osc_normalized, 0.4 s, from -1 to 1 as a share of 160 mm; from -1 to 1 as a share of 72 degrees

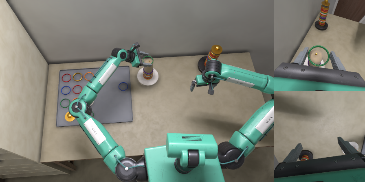R 452 -219 1071, 0 0 -100, 0 100 0, 110. L 709 41 1014, 8 -81 -58, -100 -9 0, 67. Base. Camera -56 220 2281, 41 -6 -91, -15 -99 0

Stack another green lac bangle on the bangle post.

[0.000, 0.000, 0.000, 0.000, 0.000, 0.000, -1.00, 0.041, -0.064, -0.020, 0.001, 0.002, -0.003, -0.03, 0.000, 0.000, 0.000]
